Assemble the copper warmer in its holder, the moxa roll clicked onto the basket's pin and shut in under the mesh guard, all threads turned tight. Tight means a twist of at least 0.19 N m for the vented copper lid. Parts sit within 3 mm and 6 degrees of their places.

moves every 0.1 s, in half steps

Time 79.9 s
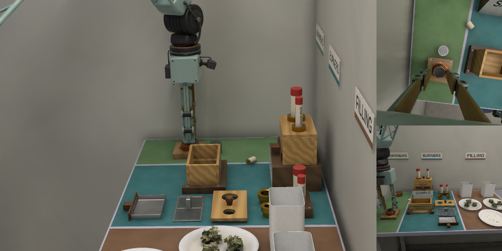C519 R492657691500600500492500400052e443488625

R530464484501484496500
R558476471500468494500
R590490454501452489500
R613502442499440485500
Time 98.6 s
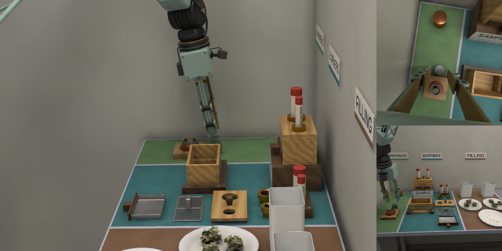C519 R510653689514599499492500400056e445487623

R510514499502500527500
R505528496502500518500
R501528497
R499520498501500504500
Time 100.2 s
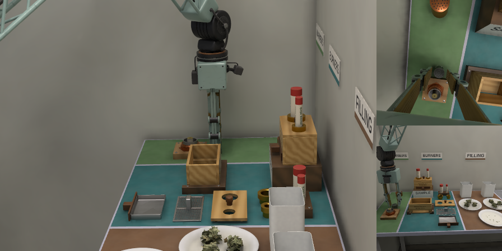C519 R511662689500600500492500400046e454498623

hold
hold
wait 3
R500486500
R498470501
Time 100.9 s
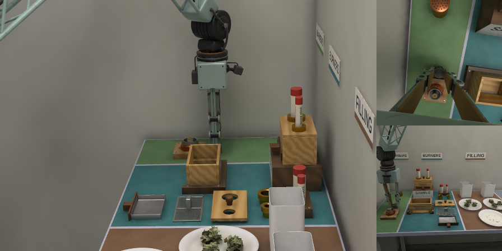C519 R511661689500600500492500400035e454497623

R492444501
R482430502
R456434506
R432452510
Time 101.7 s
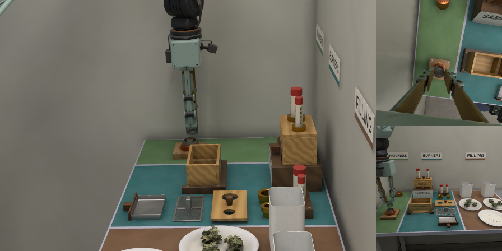C519 R493646691501600500492500400035e440482622

R490522503
R498514501
hold
hold
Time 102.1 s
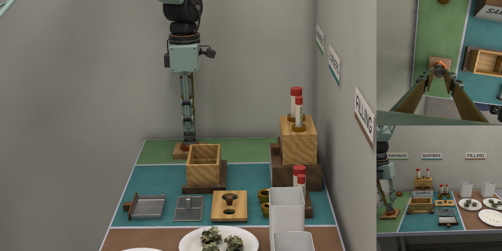C519 R492649691500600500492500400035e441484623

hold
R499508498
R499516498
R500522500
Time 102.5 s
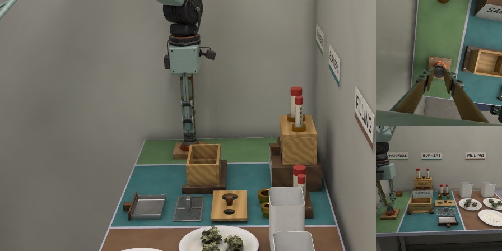C519 R492651691500600500492500400035e441484623

R500522500
R500522500
R500520500
R500514500
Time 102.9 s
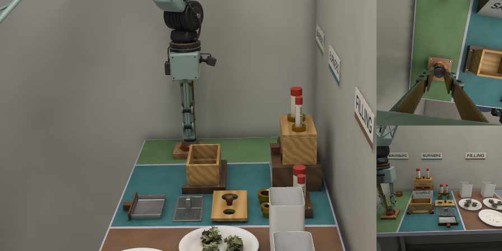C519 R492655691499600500492500400035e442487625

R500510500
R500506500
hold
hold
R500502500500500500510
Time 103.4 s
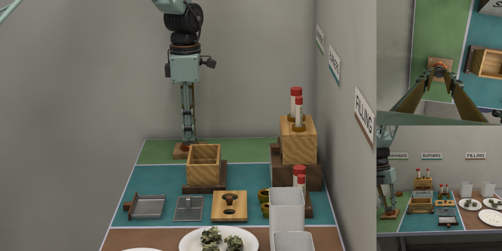C519 R492657691500600500492500400035e443488625

hold
hold
hold
R500490500
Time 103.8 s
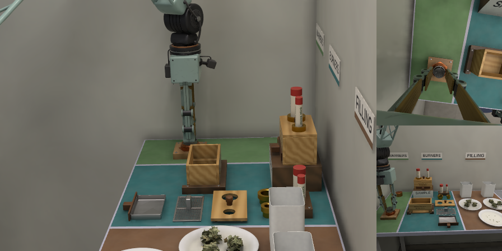C519 R492657691500600500492500400046e443488625

R500476500
R515468499500498500533
R538472500500492500500
R572486502500486500500
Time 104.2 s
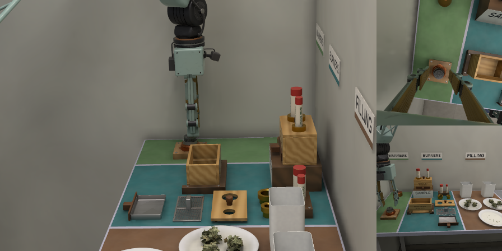C519 R497651691500600500496500400076e443486623

R602496502500480500500
R625504501500476500500
R633508501500474500500
R635506502502472499500
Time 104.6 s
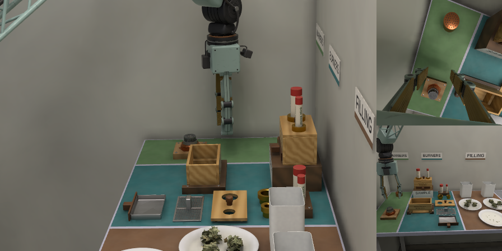C519 R522651691498600499513499401079e456497621

R635506502503472497500
R635506502503472495500
R633508501503474495500
R626508501503476495500
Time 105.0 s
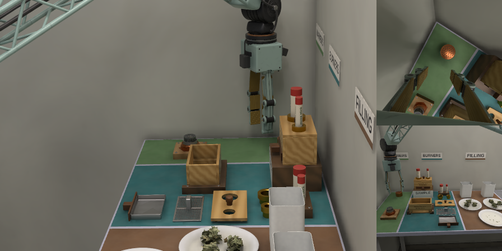C519 R549652691498600499532500405079e470515620

R612508501503478497500
R587512503503482495500
R558526502501488496500
R528528501
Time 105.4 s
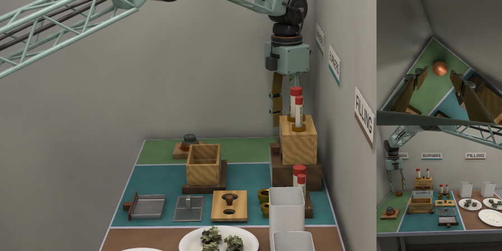C519 R564655691498600499543500410079e480534619

R511522503
R503510501
hold
hold
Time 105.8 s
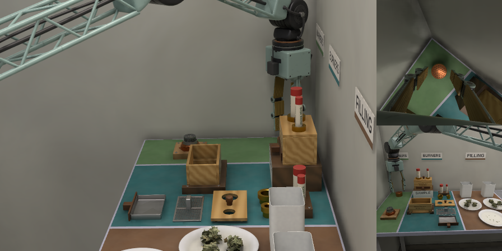C519 R565657691499600499543500410079e481536619

hold
hold
hold
R498512501
R496526499
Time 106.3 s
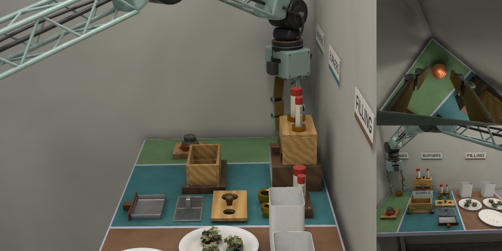C519 R565658692500600500543500410079e480536619

R497538499
R500536500
R500526500
R500514500
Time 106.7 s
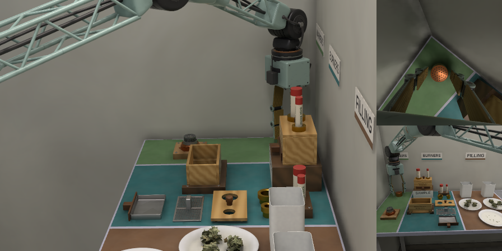C519 R565665691500600499543500410079e481540620

R500504500
hold
R500500500500500500473
R500500500
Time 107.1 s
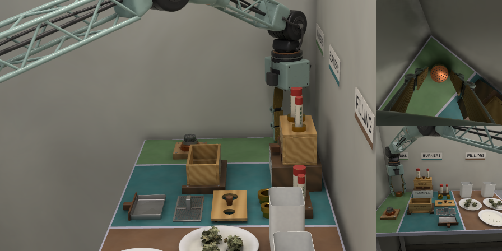C519 R565665691500600500543500410079e481540620

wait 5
R500500500500500500493
R500500500500500500504
hold
hold
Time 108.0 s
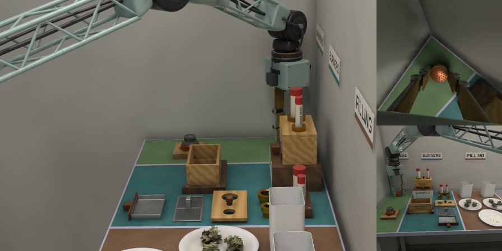C519 R565666691500600500543500410057e481540620

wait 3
R500482500
R497460499
R485434499500498500500
R466426500500496500500
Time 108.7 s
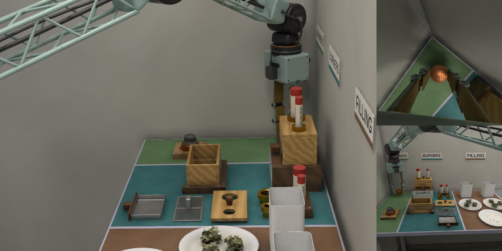C519 R564659691500600500543500410057e480534619

R429440500500492500500
R392464500498488501500
R369484499498486501500
R361488501497486503500
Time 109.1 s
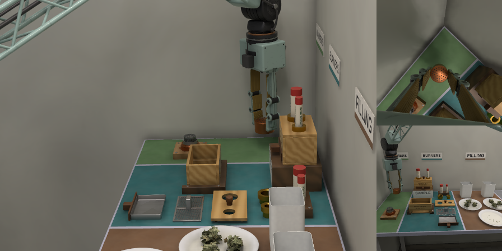C519 R544650691502600501550500413057e468510619

R361488499497486505500
R363490499497486505500
R361490499497486505500
R363490501497486505500
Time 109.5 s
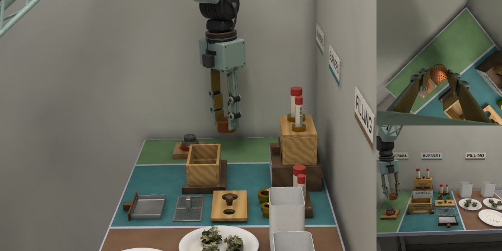C519 R516648691502600501558500419057e452492620

R376494501496488506500
R395500501497490505500
R429518500497492505500
R460534500
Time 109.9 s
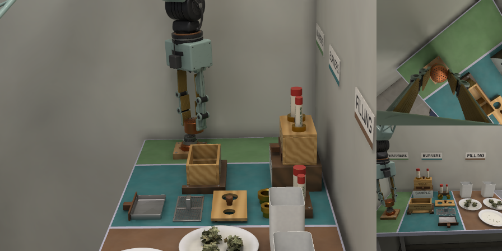C519 R494648691502600500564499423057e441483622

R486532502499498504500
R496520501
R500506500
hold
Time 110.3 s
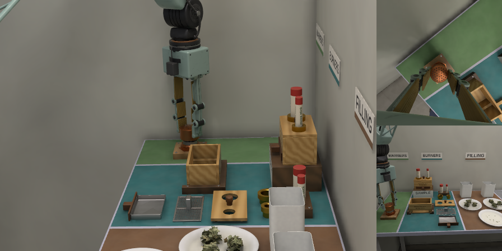C519 R492653691500600500565500424057e442486624

hold
hold
R500508500
R502516499
R502522499
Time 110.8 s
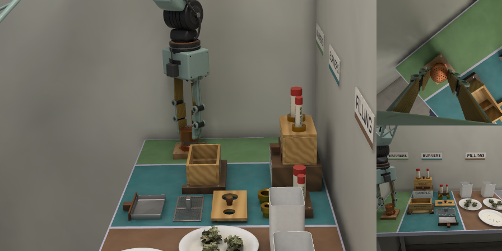C519 R492655691500600500565500424057e442487624

R500520500
R498516501
R500510500
R500504500
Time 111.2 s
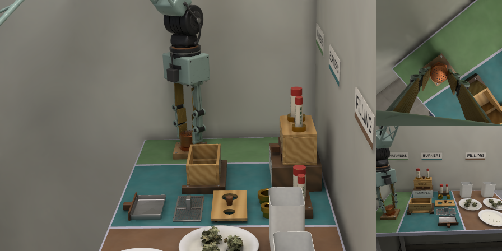C519 R492658691500600500565500424057e443489625

hold
hold
R500504500500524500500
R500504500500550500500
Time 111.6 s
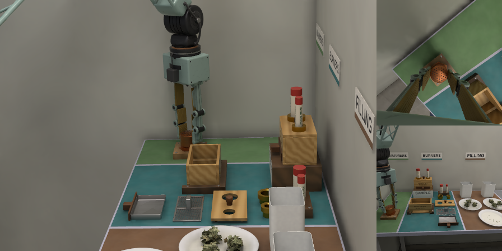C519 R492658691500600500560500420057e443489625

R500504500500572500500
R500504500500582500500
R500504500500586500500
R500504500500586500500
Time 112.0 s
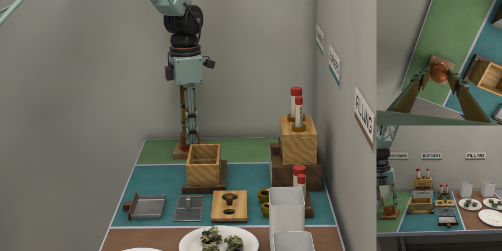C519 R492658691500600500510500401057e443489625

R500504500500588500500
R500504500500588500500
R500504500500588500500
R500504500500588500500
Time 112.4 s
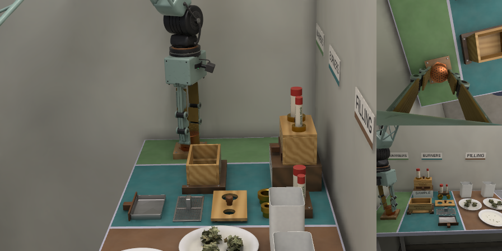C519 R492658691500600500450500413057e443489625

R500504500500588500500
R500504500500588500500
R500504500500588500500
R500504500500588500500
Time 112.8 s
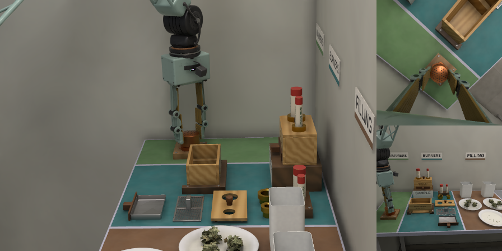C519 R492658691500600500409500459057e443489625

R500504500500586500500
R500504500500588500500
R501504502500588500500
R500504500500588500500
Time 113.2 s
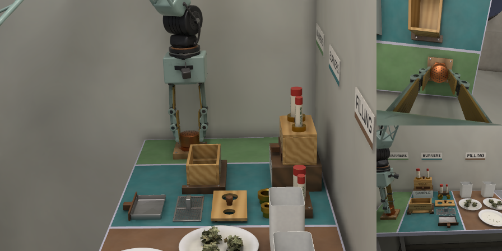C519 R492658691500600500402500519057e443489626

R502504499500588500500
R502504499500588500500
R502504499500586500500
R500504500500588500500
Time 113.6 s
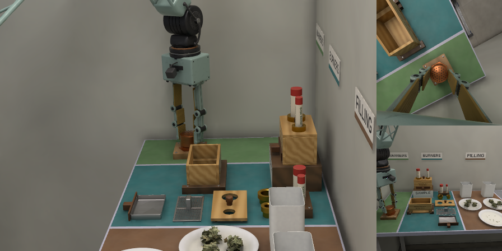C519 R492658691500600500431500572057e443489626

R500504500500588500500
R500504500500588500500
R502504499500586500500
R502504499500588500500
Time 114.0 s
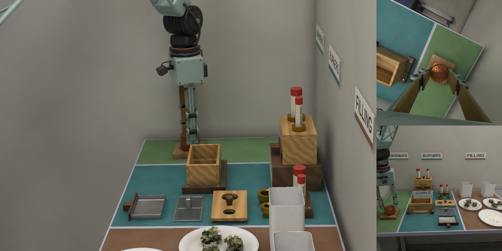C519 R492658691500600500486500599057e443489626

R502504499500588500500
R500504500500588500500
R500504500500588500500
R500504500500588500500
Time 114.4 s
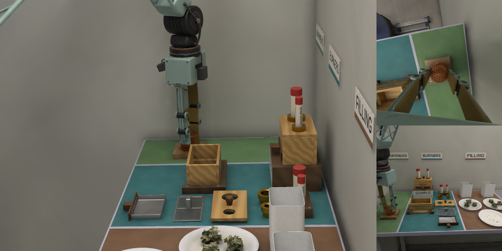C519 R492658691500600500546500589057e443489626

R502504499500588500500
R502504499500588500500
R502504499500588500500
R500504500500588500500
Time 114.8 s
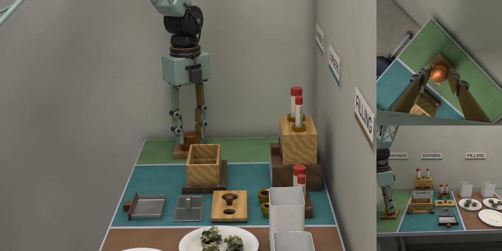C519 R492658691500600500589500545057e443489626

R500504500500588500500
R500504500500586500500
R502504499500586500500
R502504499500578500500
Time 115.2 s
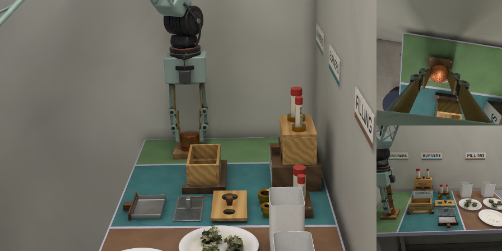C519 R492658691500600500599500485057e443489626

R500504500500566500510
R500504500500540500507
R500502500500518500500
hold
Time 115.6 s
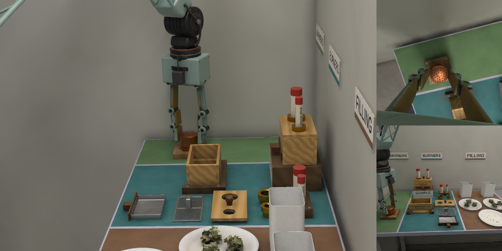C519 R492659691500600500589500455064e443489626

hold
hold
R500502500500474500500
R500500500500448500500
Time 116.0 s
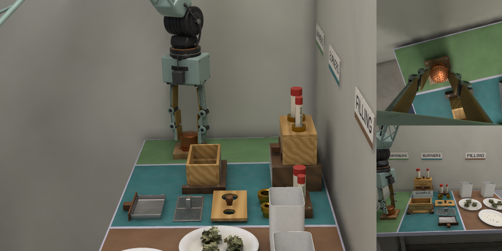C519 R492659691500600500592500460064e443489626

R500500500500428500500
R500500500500420500500
R500500500500414500500
R500500500500412500500
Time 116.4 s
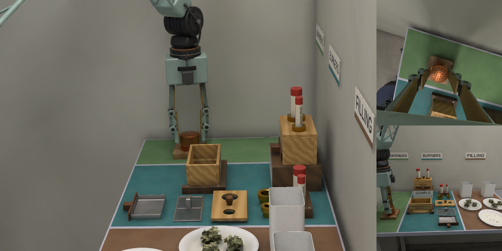C519 R492659691500600500599500514064e443489626

R500500500500414500500
R500500500500414500500
R500500500500414500500
R500500500500412500500
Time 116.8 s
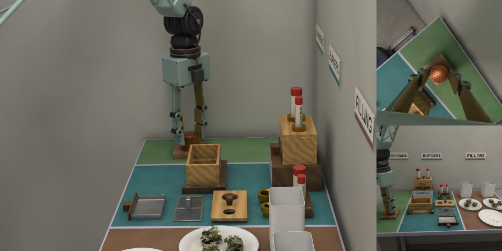C519 R492659691500600500572500570064e443489626

R500500500500412500500
R500502500500414500500
R500500500500414500500
R500500500500414500500
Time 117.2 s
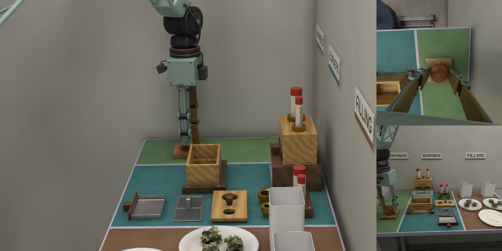C519 R492659691500600500517500598064e443489626

R500500500500414500500
R500500500500414500500
R500500500500414500500
R500500500500412500500
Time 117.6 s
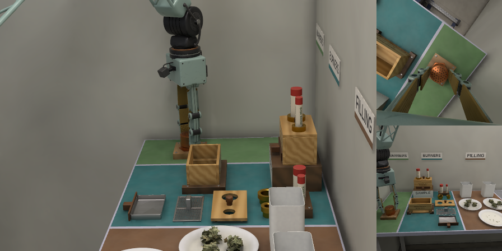C519 R492659691500600500457500590064e443489626

R500500500500412500500
R500500500500414500500
R500500500500414500500
R500500500500414500500
